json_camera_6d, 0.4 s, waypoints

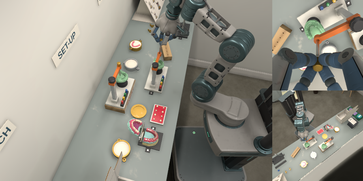R 127 -253 1004, -16 44 88, -99 -9 -14, 12, tips 0 -15 156, 15 0 156, 0 16 156, -15 0 156. Base. Camera 947, 0 -58 -82
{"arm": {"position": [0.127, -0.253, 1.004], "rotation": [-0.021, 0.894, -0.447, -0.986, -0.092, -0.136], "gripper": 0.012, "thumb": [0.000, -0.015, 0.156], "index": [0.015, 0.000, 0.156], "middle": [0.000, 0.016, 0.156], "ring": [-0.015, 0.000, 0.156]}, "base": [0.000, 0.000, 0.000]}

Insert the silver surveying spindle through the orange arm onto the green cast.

{"arm": {"position": [0.127, -0.250, 1.009], "rotation": [-0.021, 0.894, -0.447, -0.986, -0.091, -0.137], "gripper": 0.000, "thumb": [0.000, 0.000, 0.147], "index": [-0.010, 0.000, 0.139], "middle": [0.000, -0.011, 0.139], "ring": [0.011, -0.001, 0.139]}, "base": [0.000, 0.000, 0.000]}
